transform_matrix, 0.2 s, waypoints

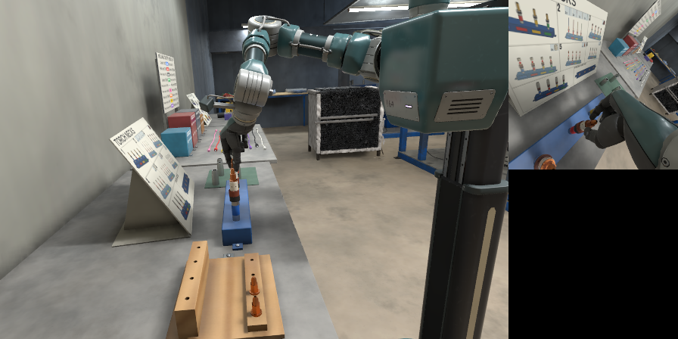R 475 -120 961, 0 0 -100, 39 -92 -1, 7, tips 15 31 124, 15 63 125, 6 43 74, -10 41 66, -22 39 60. Base. Camera 471 667 1180, -6 -96 -29, -100 8 -5
matrix: 0.920 0.392 -0.004 0.475 0.392 -0.920 0.004 -0.120 -0.002 -0.005 -1.000 0.961; gripper: 0.007; thumb: 0.015 0.031 0.124; index: 0.015 0.063 0.125; middle: 0.006 0.043 0.074; ring: -0.010 0.041 0.066; little: -0.022 0.039 0.060
base: 0.000 0.000 0.000

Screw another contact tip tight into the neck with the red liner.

matrix: 0.278 0.961 -0.003 0.475 0.961 -0.278 0.001 -0.120 0.000 -0.003 -1.000 0.961; thumb: 0.016 0.031 0.124; ring: -0.010 0.041 0.065; little: -0.021 0.039 0.059
base: 0.001 0.000 -0.001
